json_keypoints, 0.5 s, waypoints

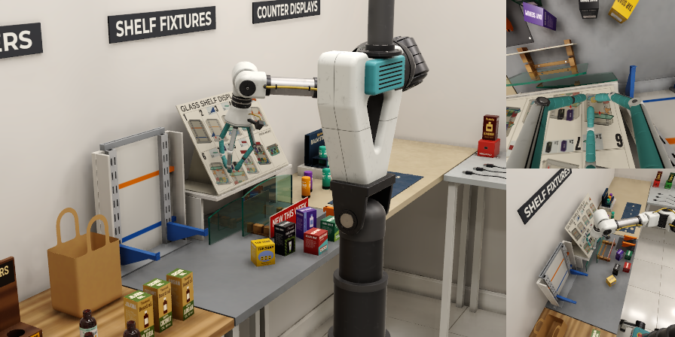R 638 -349 229, 22 -3 -97, 56 82 10, 21, tips 0 -17 200, 15 8 200, -14 8 199. Base. Camera -739 1393 837, 57 -77 -27, -80 -59 -1
{"arm": {"points": [611.7, -346.0, 345.5, 626.9, -366.2, 226.4, 649.9, -332.5, 230.7], "thumb": [0.0, -17.1, 199.5], "index": [14.8, 8.5, 199.6], "middle": [-14.3, 8.3, 199.4]}, "base": [0.0, 0.0, 0.000]}

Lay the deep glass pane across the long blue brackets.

{"arm": {"points": [587.9, -463.1, 345.7, 593.7, -469.6, 224.3, 630.9, -456.9, 232.0], "thumb": [0.0, -17.3, 199.6], "index": [14.5, 8.0, 199.8], "middle": [-14.1, 8.2, 198.7]}, "base": [0.1, -0.1, 0.000]}
